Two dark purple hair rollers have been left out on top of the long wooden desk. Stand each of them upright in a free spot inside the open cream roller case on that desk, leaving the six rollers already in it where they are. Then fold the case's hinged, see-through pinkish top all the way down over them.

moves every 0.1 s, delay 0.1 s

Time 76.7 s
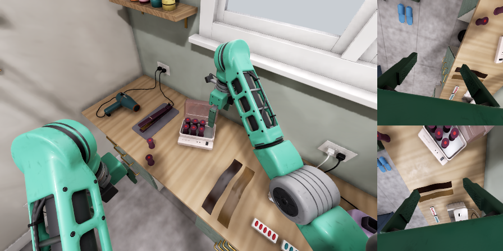C551 R530621356500600500562500578104e563593275 L451616278500600500562500579104e485581195

hold
R500503500 L500503500
R500510500e500510500 L500510500e500509500
R500519500e500518500 L500519500e500518500
R500526500e500525500 L500526500e500525500
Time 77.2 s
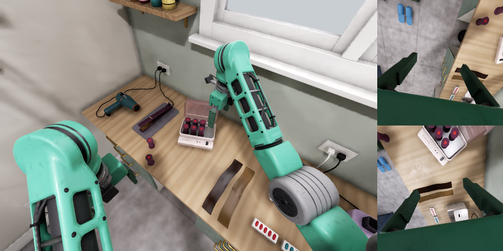C551 R530622356500600500562500578104e563594275 L451617278500600500562500579104e485582195

R500526500e500526500 L500526500e500526500
R500525500e500525500 L500525500e500525500
R500521500e500522500 L500521500e500522500
R500513500e499515501 L500513500e499516501
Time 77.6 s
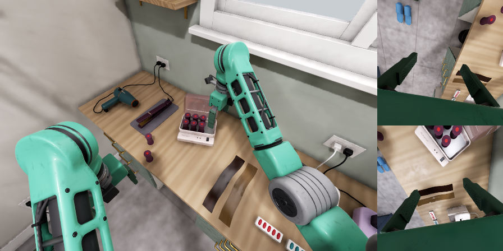C551 R530622356500600500562500578104e563594275 L451617278500600500562500579104e485582195

Re500506501 Le500507500
hold
hold
hold
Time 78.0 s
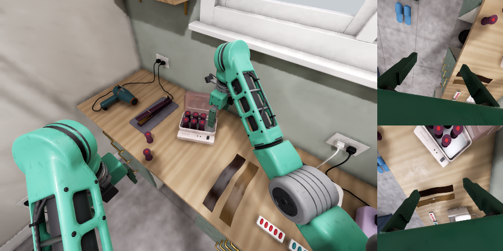C551 R530621356500600500562500578104e563594275 L451616278500600500562500579104e485582195

hold
R486506497501500501460
R471512494502500503460
R455519491503500504460e489525498 Le500499500
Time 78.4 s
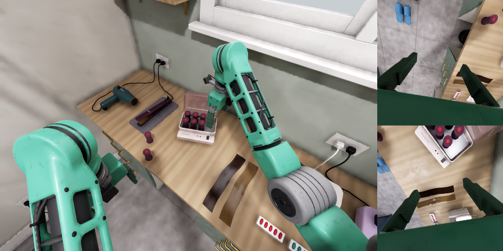C551 R524623355498600501562500578103e562597275 L451616279500600500562500579104e485582195

R448521490504500505500
R445524490504500505461
R443523489504500506500
R444524489504500506500
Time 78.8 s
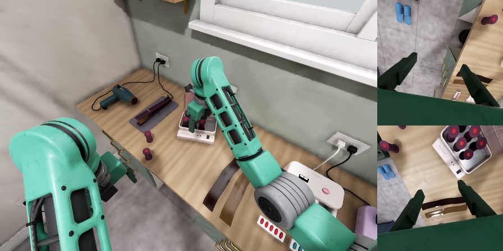C551 R503631351492599506562500578070e556607275 L451615279500600500562500579104e485580195

R444523489505500506500e486517495
R444524490505500506500
R443523490504500506500
R444523490504500506500
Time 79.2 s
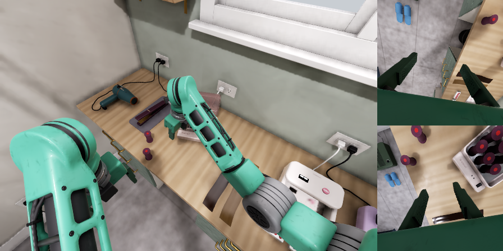C551 R481640347485598512562500578057e550613274 L451615278500600500562500579104e485580195

R444522490505500506500
R445525490505500506500
R447527491504500506500
R456531494504500505500
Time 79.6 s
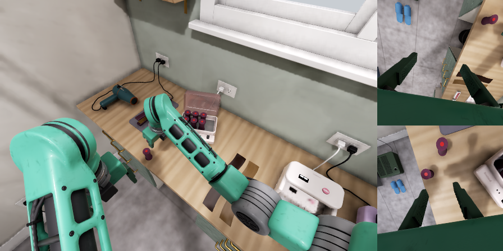C551 R459650343478596518562500578057e543615273 L451615278500600500562500579104e485580195

R467533497504500505500
R481528499
R491518501502499503500
R498507503 L500500500
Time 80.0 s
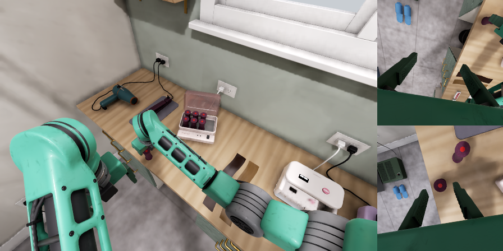C551 R450660342474594521562500578057e540618272 L451615278500600500562500579104e485580195

hold
hold
R500500500
hold
R499505501
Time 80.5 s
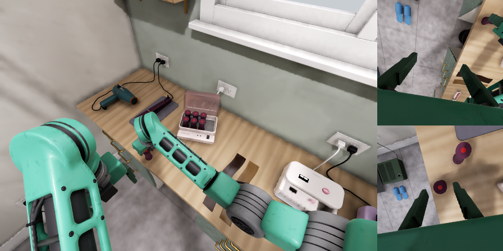C551 R450661342473594521562500579057e541618272 L451615278500600500562500579104e485580195

R498514501
R498520502
R497521502
R498517502500501500469
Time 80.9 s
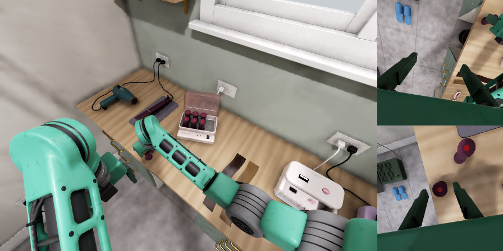C551 R449667343473594521562500579057e541619272 L451615278500600500562500579104e485580195

R498512502
R499507501
hold
hold
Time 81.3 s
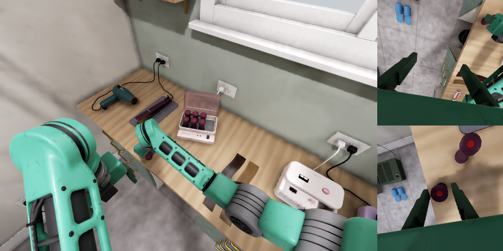C551 R449671343473594521562500578041e540619272 L451615278500600500562500579104e485580195

hold
hold
hold
hold
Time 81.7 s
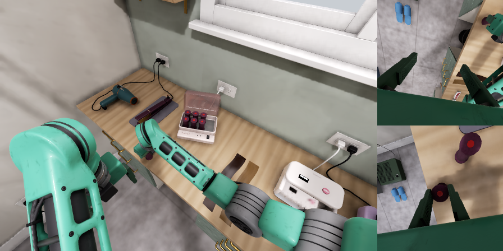C551 R449671343473594522562500578034e540619272 L451615278500600500562500579104e485580195

R502486501500500500490
R505472502
R516461509
R529464514
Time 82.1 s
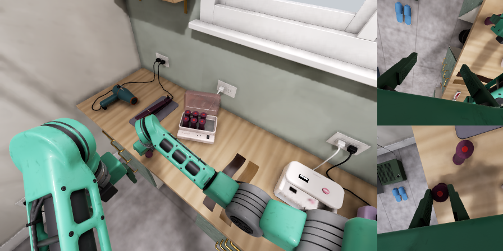C551 R451662345473594522562500578033e541618273 L451615278500600500562500579104e485580195

R541471520
R548480522
R551485524
R551486524
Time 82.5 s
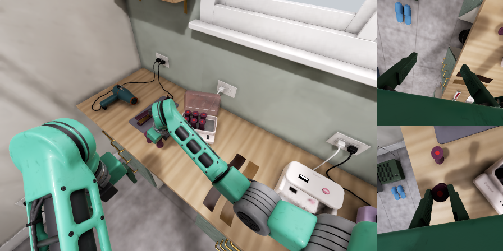C551 R469652353473594522562500578033e549619274 L451615278500600500562500579104e485580195

R551487525
R552489525
R551491525e517497506
R551494524e516496506
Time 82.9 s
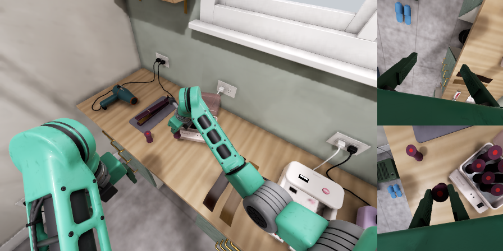C551 R489648363473594521562500578033e556620275 L451615278500600500562500579104e485580195

R552495525e516497507
R552498524e515499507
R553499525e515497508 Le500501500
R552500525
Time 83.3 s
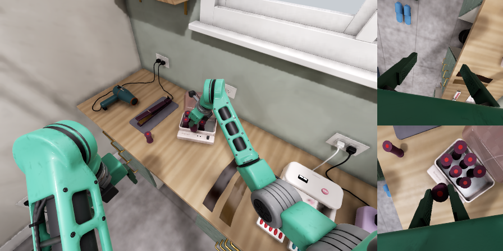C551 R509648373473594521562500578033e562620277 L451616278500600500562500579104e485581195

R547502523
R539502519
R526502512
R515501507
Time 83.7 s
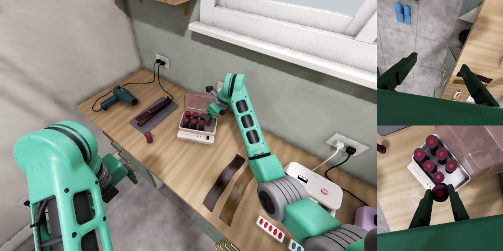C551 R525649380473594521562500578033e566619280 L451617278500600500562500579104e485582195

R506500503
hold
hold
hold
R500514500
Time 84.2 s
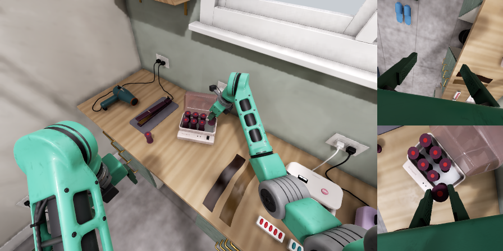C551 R527649381473594521562500578033e566619281 L451617278500600500562500579104e485581195

R500529500
R500541499499499500500
R500540499
R500530500
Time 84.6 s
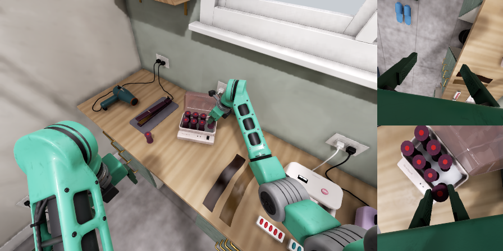C551 R527660381473594520561500579033e567622279 L451617278500600500562500579104e485581195

R500518500501501500510
R500507501501500500509
R500502500500500500500
R500500500
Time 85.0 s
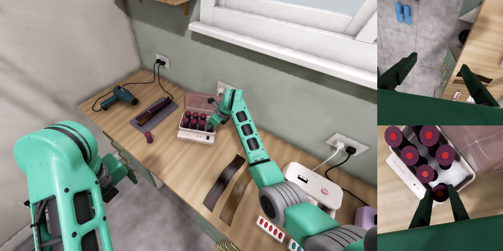C551 R527667381473594521562500579033e567623278 L451617278500600500562500579104e485581195

hold
hold
hold
hold
R499485500
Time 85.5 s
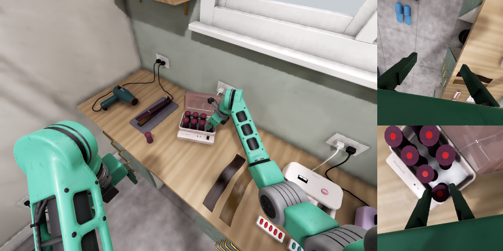C551 R527667381473594521562500579042e567623278 L451617278500600500562500579104e485581195

R495472499500500500515
R477470497
R458482493500501500500
R444493490500502500500
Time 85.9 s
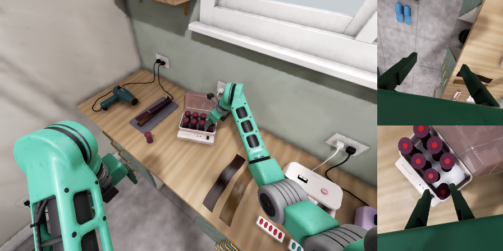C551 R521658380473594521562500579042e564621279 L451617278500600500562500579104e485581195

R441499490
R441502490500502500500
R441502490500502500500
R441503490
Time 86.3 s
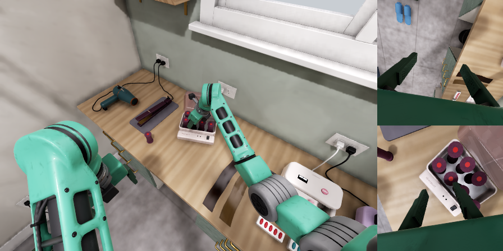C551 R498657376474594522564500577057e556619281 L451617278500600500562500579104e485581195

R440502490500502500500
R441502490
R440502489500502501500
R440503489500502501500
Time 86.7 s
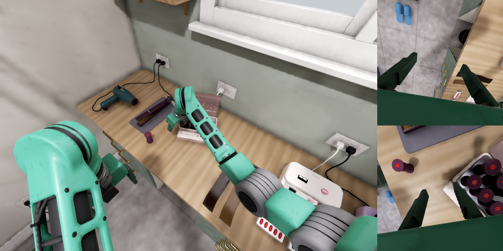C551 R475658372475594522566500575057e545615284 L451617278500600500562500579104e485581195

R442502490
R447504492500501500500
R455506494500501500500
R470508496
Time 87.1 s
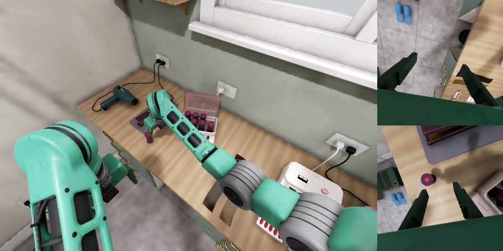C551 R453660368476594522568500574057e533607287 L451617278500600500562500579104e485582195

R485508498501501501500
R496506500
hold
hold
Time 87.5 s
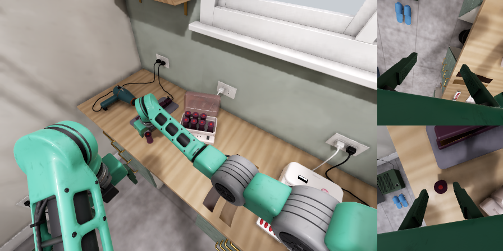C551 R447662367475594523569500573057e531606287 L451617278500600500562500579104e485581195

hold
hold
R499509501
R498518502
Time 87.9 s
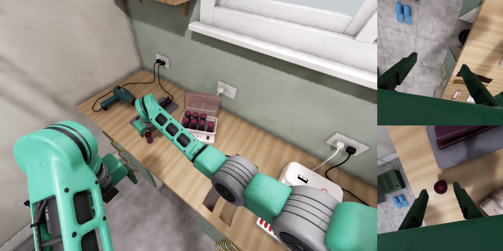C551 R447662368475594524569500573057e531606288 L451617278500600500562500579104e485581195

R498523503
R497519503500500500469
R498514502
R498508501
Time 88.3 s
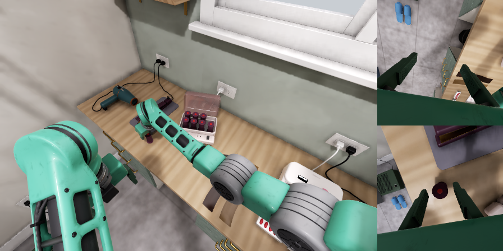C551 R446671369476594523568500573057e530605289 L451617278500600500562500579104e485581195

R500505500
hold
hold
hold
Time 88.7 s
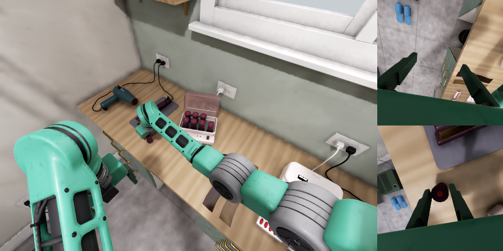C551 R446672369475594523569500573035e530606289 L451617278500600500562500579104e485581195

hold
hold
hold
R500485500500500500490
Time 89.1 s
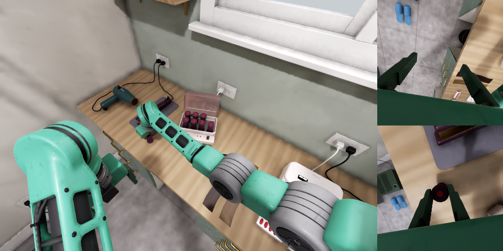C551 R446672369475594523568500573034e530606289 L451617278500600500562500579104e485581195

R502469501
R510455504500501500500
R522455507499502500500
R538464512
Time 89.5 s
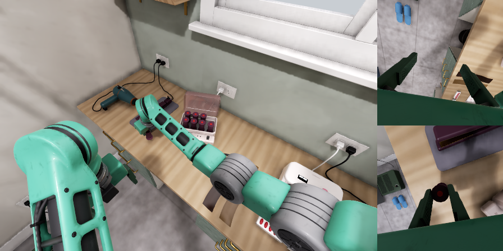C551 R448660370475594524569500572034e532606288 L451617278500600500562500579104e485581195

R550476515499502500500
R557486517
R558488518500502499500
R558491518
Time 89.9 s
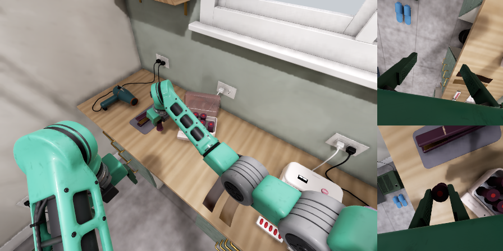C551 R467650376475594524571501571034e542610288 L451617278500600500562500579104e485581195

R558492518500502499500
R559494518
R558496518500502500500
R558498518
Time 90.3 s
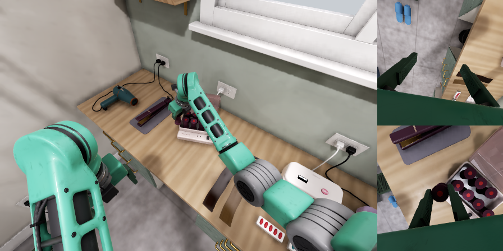C551 R490647383476594525572500569034e552614288 L451617278500600500562500579104e485581195

R558500518
R558503518500502500500
R557504517
R553504516
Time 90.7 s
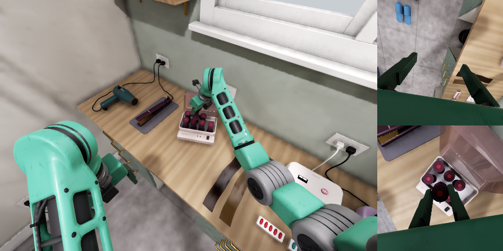C551 R513647390476594525574500568034e560615289 L451617278500600500562500579104e485581195

R545503514500501499500
R531502510
R517501505
R507501502
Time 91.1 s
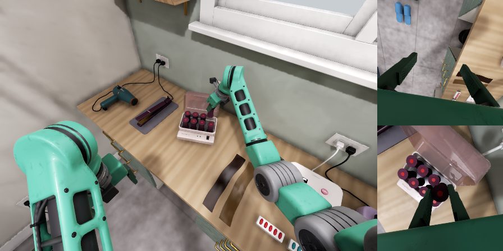C551 R529648395477594525574500567034e565615290 L451617278500600500562500579104e485581195

hold
hold
hold
R500514499500501500500
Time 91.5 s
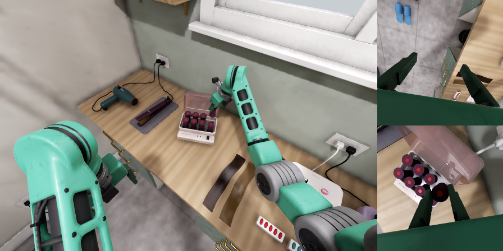C551 R530649395477594525574500567034e565615291 L451617278500600500562500579104e485581195

R500529499
R500541498
R500540499
R500531500
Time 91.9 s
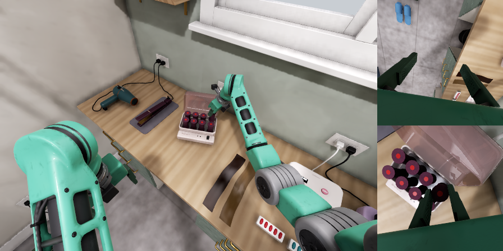C551 R530662395478594525575500566034e565619288 L451617278500600500562500579104e485581195

R500518500500500501510
R500506501500500500508
R501502500500500500500
R500500500
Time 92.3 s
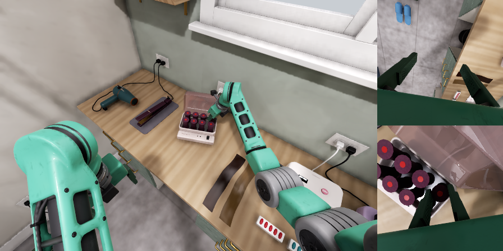C551 R530667395477594525575500566034e566620288 L451617278500600500562500579104e485581195

hold
hold
hold
hold
R500487500
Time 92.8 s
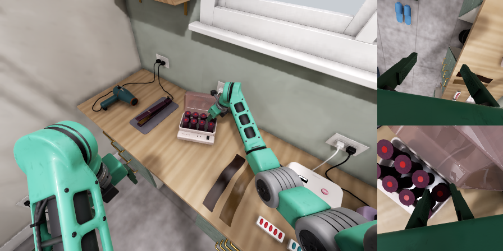C551 R530667395477594525575500566042e566620288 L451617278500600500562500579104e485581195

R500474500
R498458500504497499500
R496452500508493497500
R489451505511490496500
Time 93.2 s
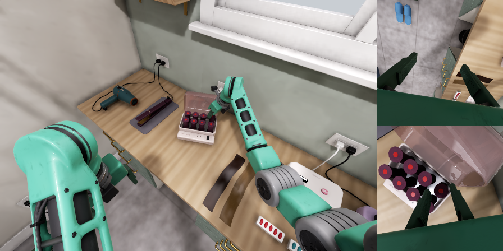C551 R530655395477593528573497568042e565618287 L451617278500600500562500579104e485581195

R483456514512489495538
R476471529513489495500
R472485539513488495500
R473498539511489496500
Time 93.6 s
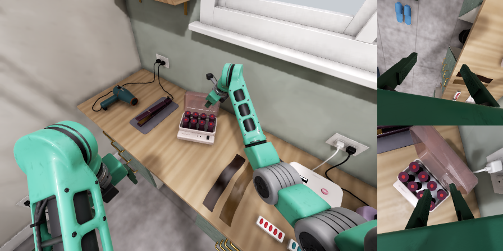C551 R522640402478589540562481576042e561614292 L451617278500600500562500579104e485581195

R477500533510492497500
R485501522507495498500
R492502512505497499500
R497502505
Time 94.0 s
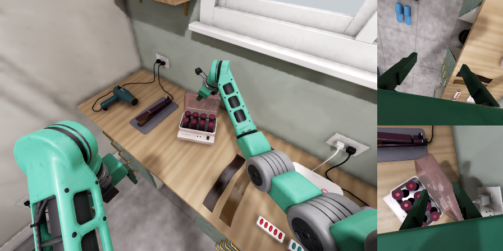C551 R514640414477585548552469580064e558611297 L451617278500600500562500579104e485582195

hold
R500500500500500500500
R500500500
hold
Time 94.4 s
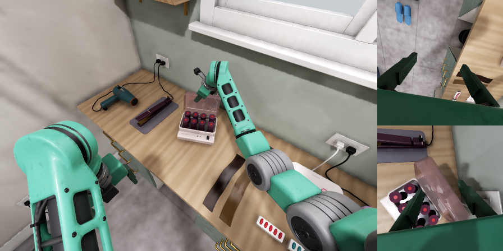C551 R514641414477584549552468580080e558611297 L451617278500600500562500579104e485581195

R500506503
R501518508
R502527510
R502529508
R501519501
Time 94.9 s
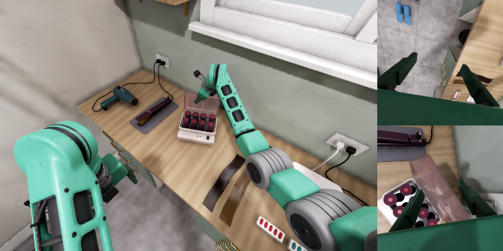C551 R514648417477585548551468580080e558611298 L451617278500600500562500579104e485581195

R499505491
R496493480
R493487468
R491488460
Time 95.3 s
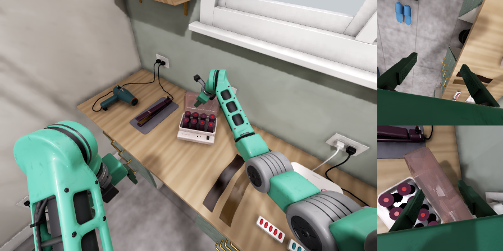C551 R513649413477584549552468579080e559615293 L451617278500600500562500579104e485581195

R490492455
R490498454
R490504454
R490512455
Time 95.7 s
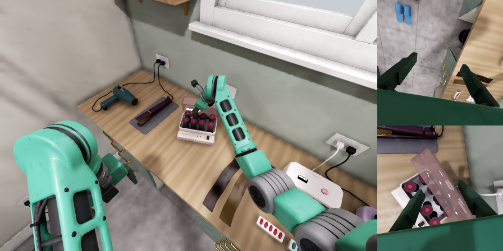C551 R510646395477584549552468579080e560622280 L451617278500600500562500579104e485581195

R491520457
R492526462
R493530468
R495528477
